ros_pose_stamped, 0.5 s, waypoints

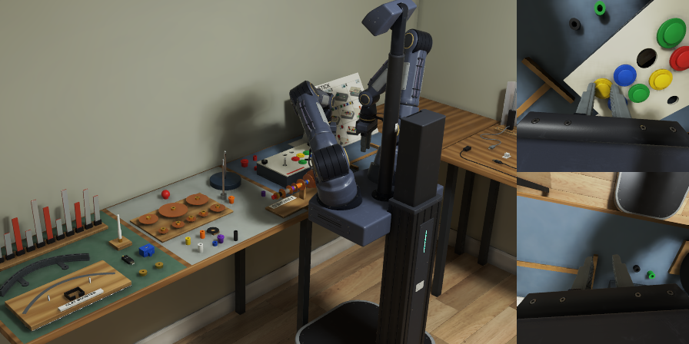R 299 -291 123, 0 0 -100, -26 97 0, 29. L 465 -205 83, 0 1 -100, 70 71 0, 23. Base. Camera -1454 1953 1372, 66 -61 -44, -68 -73 0
right_pose: {position: {x: 0.2992, y: -0.2907, z: 0.1228}, orientation: {x: -0.132, y: 0.991, z: 0.000, w: 0.001}}
right_gripper: {position: 0.0293}
left_pose: {position: {x: 0.4647, y: -0.2054, z: 0.0829}, orientation: {x: -0.381, y: -0.925, z: -0.002, w: 0.001}}
left_gripper: {position: 0.0230}
base: {forward: 0.0000, left: 0.0000, turn_left: 0.000}

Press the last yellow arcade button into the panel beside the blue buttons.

right_pose: {position: {x: 0.2993, y: -0.2908, z: 0.1227}, orientation: {x: -0.131, y: 0.991, z: 0.000, w: 0.001}}
left_pose: {position: {x: 0.4618, y: -0.2027, z: 0.0589}, orientation: {x: -0.381, y: -0.925, z: -0.001, w: 0.001}}
left_gripper: {position: 0.0180}
base: {forward: -0.0004, left: 0.0001, turn_left: 0.000}
